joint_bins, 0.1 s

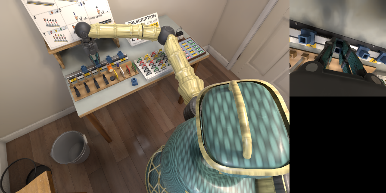R joints 96 65 96 93 94 102 -105, 751 -483 49, -1 0 -100, -72 -70 0, 20. Torso joints 407. Base. Camera 232 148 817, 14 -49 -86, -97 -26 -1

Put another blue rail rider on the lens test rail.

128 128 128 128 128 127 128 0 128 128 128 128
